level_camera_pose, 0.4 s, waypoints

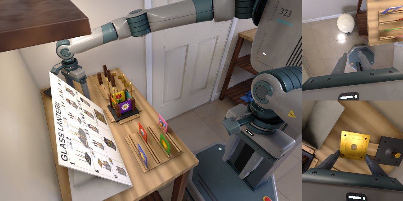R -373 602 726, -1 100 -1, -83 0 56, 103. L 225 452 250, 0 100 0, -50 0 86, 46. Base. Camera 630, 0 66 75, 100 1 0
R407650432499600499417500556103 L556613313500600500450500586046 B500500500

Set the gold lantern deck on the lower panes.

R412624432500600499419500559093
